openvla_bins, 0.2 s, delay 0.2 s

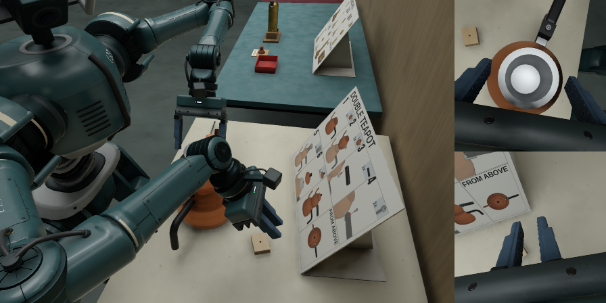R 94 149 609, 60 68 42, -22 65 -73, 19. L -69 -12 746, -8 99 15, -97 -11 21, 96. Base. Camera 706, -5 -75 -66

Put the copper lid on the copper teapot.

128 128 128 128 128 128 45 127 111 118 128 127 127 130 128 128 128
